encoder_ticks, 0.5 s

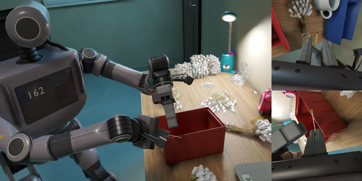R joints 72 -9 -52 46 -92 64 30, 551 170 175, 2 83 -56, 17 -56 -81, 1. L joints 56 33 -29 99 58 -90 -104, 566 196 206, 53 -37 -76, 42 -67 61, 24. Torso joints 234. Camera 1009 -353 685, -66 61 -44, 71 70 -10
2871,1941,1455,2568,1003,2776,2387,1,2689,2425,1713,3178,2707,1023,864,24,234

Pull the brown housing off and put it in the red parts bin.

2871,1941,1455,2569,1003,2776,2387,0,2684,2395,1690,3090,2681,1089,812,18,234
